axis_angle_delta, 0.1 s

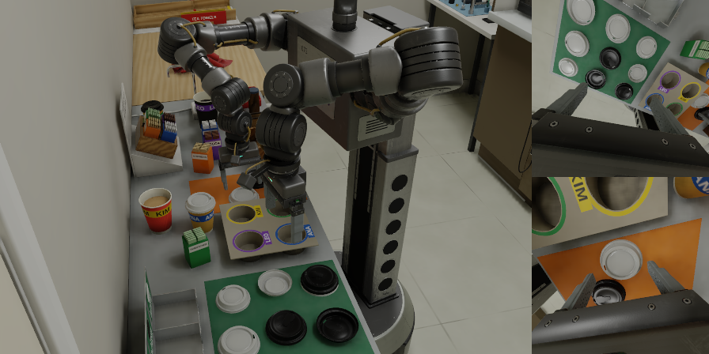R 353 -35 62, -4 1 -100, 97 -22 -5, 91. L 434 416 282, 0 0 -100, 0 -100 0, 110. Base. Camera 782 1157 955, -32 -76 -57, -91 41 -3

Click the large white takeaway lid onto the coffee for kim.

right position: 0.0 0.0 -0.3
left position: 0.0 0.0 0.0
base: 0.0 0.0 0.0
